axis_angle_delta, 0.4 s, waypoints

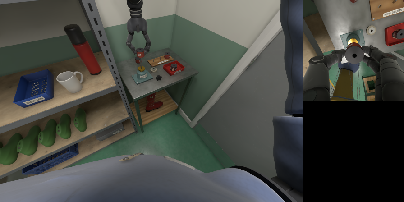R 760 169 1049, 0 -1 -100, 30 -96 1, 40, tips 0 -31 176, 15 31 178, -15 32 178. Base. Camera 128 8 1397, 57 8 -82, 13 -99 0

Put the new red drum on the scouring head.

position: -0.4 0.2 -4.0; rotation: 0.23 0.35 0.91 0.7; gripper: 2.6; thumb: 0.0 1.6 -0.5; index: 0.0 -1.3 -0.3; middle: 0.0 -1.3 -0.3
